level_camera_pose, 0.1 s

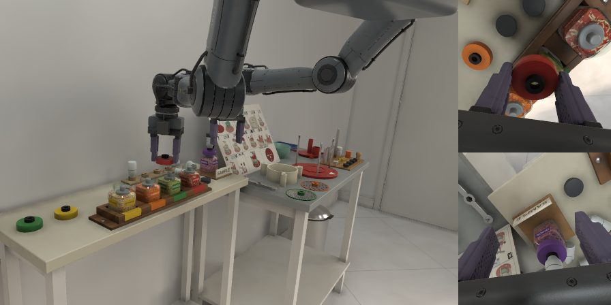R 10 258 1198, 0 100 0, -85 0 -53, 94. L -169 280 998, -1 100 0, 100 1 -8, 53. Base. Camera 1220, 2 24 97, 100 -7 0
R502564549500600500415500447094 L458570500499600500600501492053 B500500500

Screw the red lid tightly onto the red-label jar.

L468569507500600500599500515043
